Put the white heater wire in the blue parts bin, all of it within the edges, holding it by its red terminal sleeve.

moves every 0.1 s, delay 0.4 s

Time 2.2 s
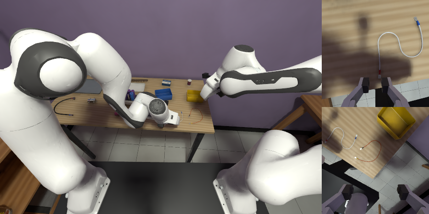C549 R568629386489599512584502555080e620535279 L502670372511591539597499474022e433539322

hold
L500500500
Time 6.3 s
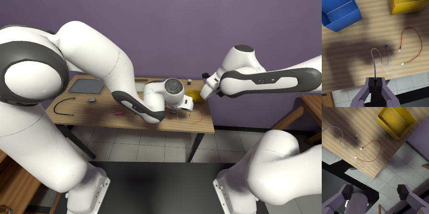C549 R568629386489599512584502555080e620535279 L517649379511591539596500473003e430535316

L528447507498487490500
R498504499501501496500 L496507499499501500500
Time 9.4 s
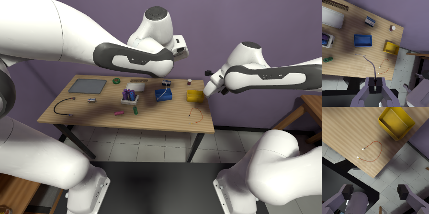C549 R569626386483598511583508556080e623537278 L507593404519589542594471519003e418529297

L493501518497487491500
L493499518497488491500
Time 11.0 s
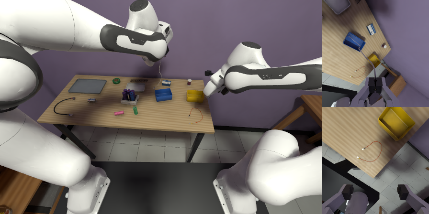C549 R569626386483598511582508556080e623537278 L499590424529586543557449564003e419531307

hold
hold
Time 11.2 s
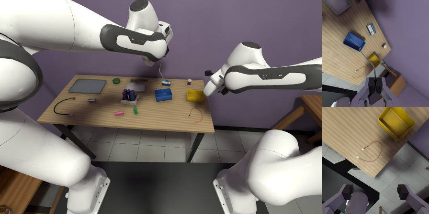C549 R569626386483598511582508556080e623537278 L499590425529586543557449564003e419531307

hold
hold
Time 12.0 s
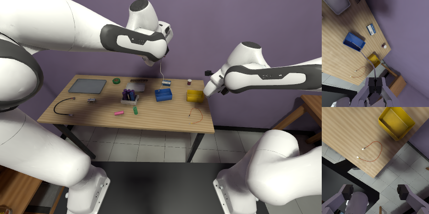C549 R569626386483598511582508556080e623537278 L499590425529586542557449564003e419531307

hold
hold
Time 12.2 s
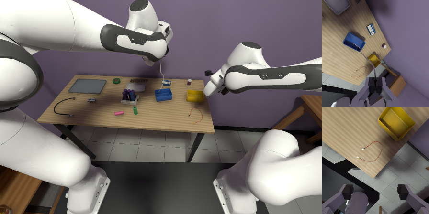C549 R569626386483598511583508556080e623537278 L499590425529586543557449564003e419531307

L500510498
L500522496
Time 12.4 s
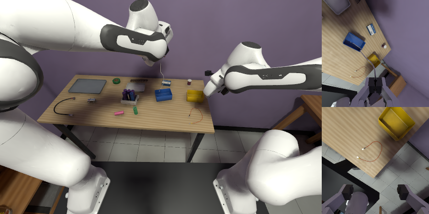C549 R569626386483598511583508556080e623537278 L499590425529586543557449564003e419531307

L500532497
L500537498
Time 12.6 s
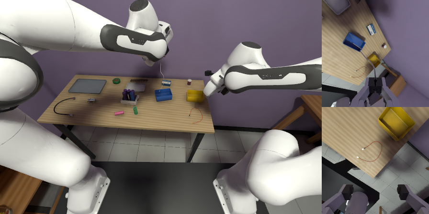C549 R569626386483598511582508556080e623537278 L499590425529586543557449564003e419531307

L505540498498499501500
L512539498495498501500
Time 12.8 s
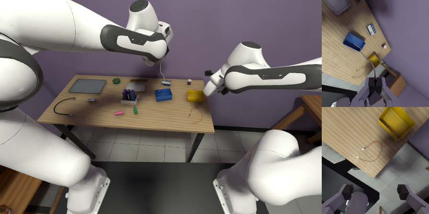C549 R569626386483598511582508556080e623537278 L499592424529586543557449564003e419531307

L521536499492497502500
L523534499491497503500
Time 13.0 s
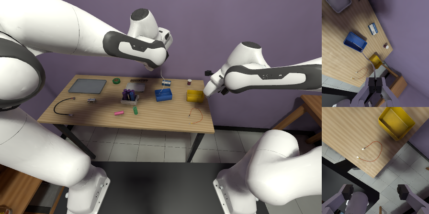C549 R569626386483598511582508556080e623537278 L499597424529586543557449564003e420531309

L509536498491496503500
L491539498491496503500
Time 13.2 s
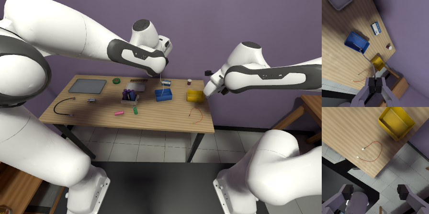C549 R570626386483598511582508556080e623537278 L500608423528586542557450565003e421532312

L483540500491496502500
L485541501490496503500
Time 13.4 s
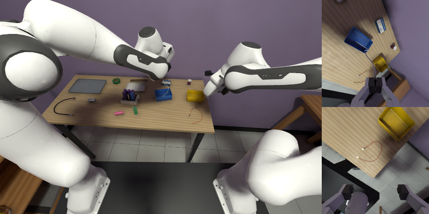C549 R569626386483598511583508556080e623537278 L504616423526589537556455570003e424534318

L488541503490496504500
L491542507491496503500
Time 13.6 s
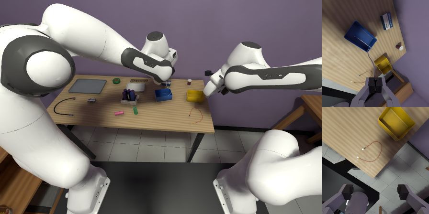C549 R569626386483598511583508556080e623537278 L507624422522592531555462574003e426537322

L497542509491496503500
L502541511491495504500
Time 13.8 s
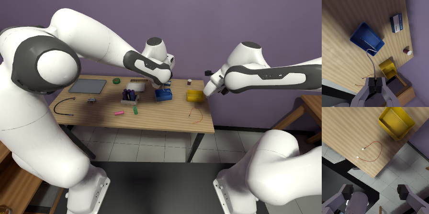C549 R570626386483598511583508556080e623537278 L504633422520595525553468578003e427539326

L507539514492495504500
L509538515492496504500
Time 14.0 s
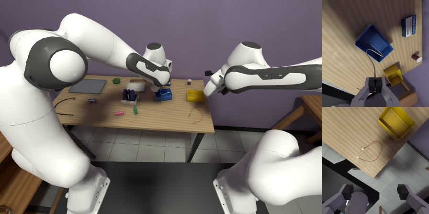C549 R570626386483598511583508556080e623537278 L501642423516597518551476582003e429542331

L508534514493497503500
L507529512495497502500
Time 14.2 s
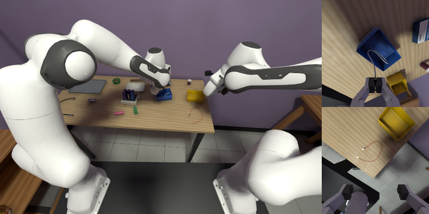C549 R569626386483598511583508556080e623537278 L500652425514598511549483585003e431546337

L505520509
L503513505
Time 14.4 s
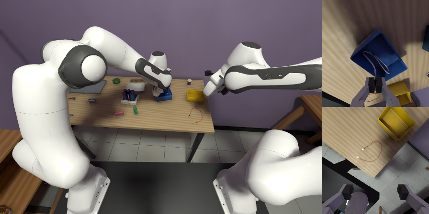C549 R569626386483598511583508556080e623537278 L501660428510599505546491588003e434553343

L501506502501500500500
hold
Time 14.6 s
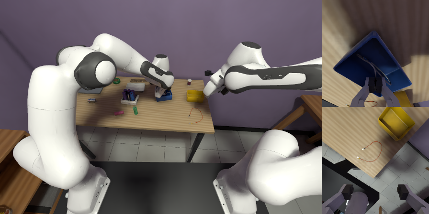C549 R569626386483598511583508556080e623537278 L503668431507600499544498590003e437560349

hold
hold
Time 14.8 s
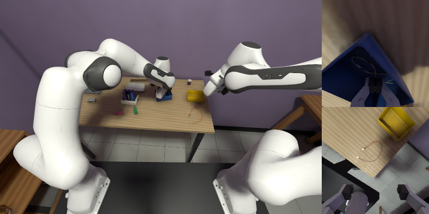C549 R569626386483598511583508556080e623537278 L504673433506600496543501590003e439565352

hold
L500500500
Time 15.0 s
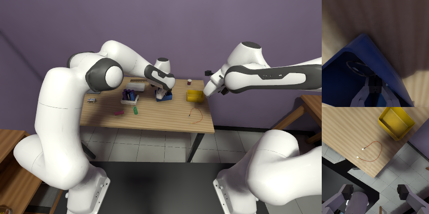C549 R570626386483598511583508556080e623537278 L505675434506600497543500590003e440566352

hold
hold
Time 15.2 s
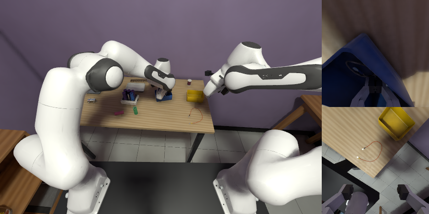C549 R570626386483598511583508556080e623537278 L505675434506600497543500590003e440566352

hold
L500500500500500500513
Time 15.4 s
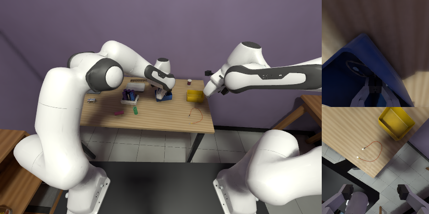C549 R570626386483598511583508556080e623537278 L505675434506600497543500590003e440566352

hold
hold
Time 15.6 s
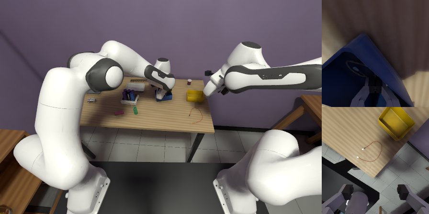C549 R570626386483598511583508556080e623537278 L505675434506600497543500590003e440566352

hold
hold
hold
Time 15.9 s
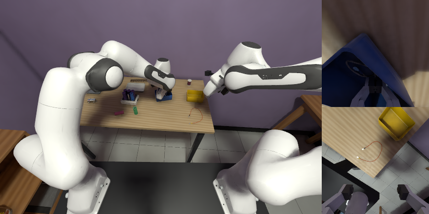C549 R569626386483598511582508556080e623537278 L505675434506600497543500590003e440566352

L500499500
L500494500
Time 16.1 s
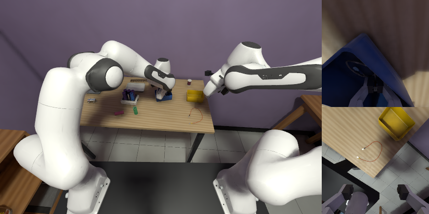C549 R569626386483598511582508556080e623537278 L505675434506600497543500590016e440566352

L500487500
L500478500
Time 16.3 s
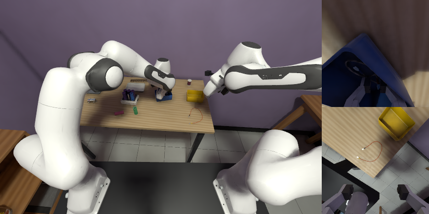C549 R569626386483598511582508556080e623537278 L505675434506600497543500590016e440566352

L499472499
L499468499503500499500
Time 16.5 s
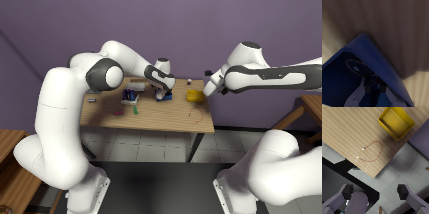C549 R569626386483598511582508556080e623537278 L505675434506600497543500590016e440566352

L499468498507500497500
L498467497511500495500
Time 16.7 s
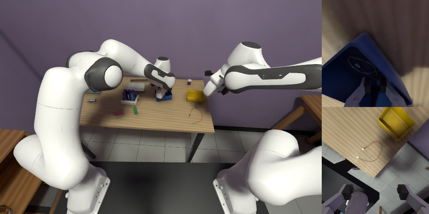C549 R569626386483598511582508556080e623537278 L505672434506600497543500590016e439565351

L497467496514500493500
L496468495515500493500
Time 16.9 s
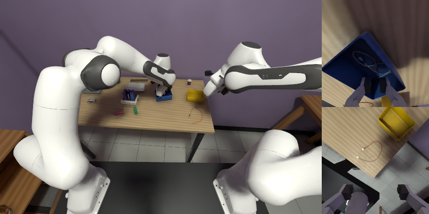C549 R569626386483598511582508556080e623537278 L504666434506600497542500591016e438561349

L496470494514499493500
L496476495512499494500
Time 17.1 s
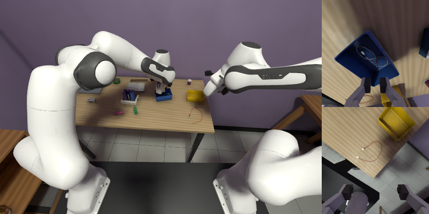C549 R569626386483598511582508556080e623537278 L504659433508600503542494590016e436556346

L496483495510500496500
L498492497505500498500
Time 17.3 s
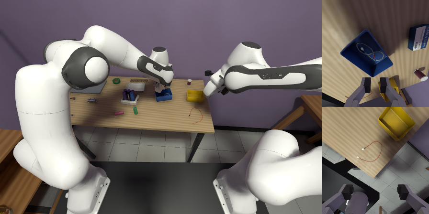C549 R570626386483598511582508556080e623537278 L504651433514598514542482589016e434550340

hold
hold
